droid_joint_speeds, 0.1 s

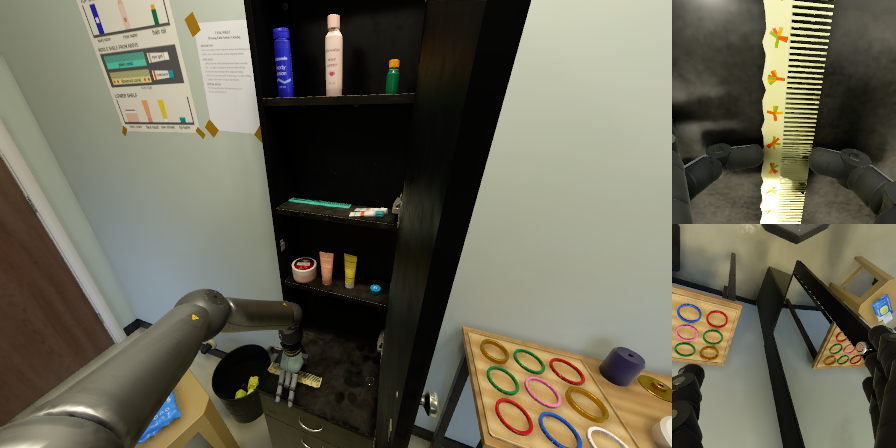R joints 27 121 37 135 -71 68 51, 278 -242 656, 21 31 -93, -44 87 20, 126, tips 0 -75 145, 23 74 147, 0 74 147, -23 74 147. L joints 74 28 -124 56 -46 9 -54, 582 315 1, 0 0 -100, 100 -1 0, 32, tips 0 27 129, 23 -90 139, 0 -22 130, -23 -89 139. Torso joints 690. Base. Head 17 25. Camera 141 27 847, 86 27 -43, 30 -95 0

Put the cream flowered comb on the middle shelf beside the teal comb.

[0.00, 0.00, 0.00, 0.00, 0.00, 0.00, 0.00, 0.00, 0.000, 0.000, 0.000, 0.000, 0.000, 0.000, 0.000, 0.000, 0.000, 0.000, 0.000, 0.000, 0.01, 0.01, 0.00, 0.02, -0.01, -0.01, 0.01, 0.87, 0.000, 0.000, 0.000, 0.000, 0.000, 0.000, 0.000, 0.000, 0.000, 0.000, 0.009, 0.006, 0.000, 0.000, 0.000, 0.00, 0.00, 0.00]
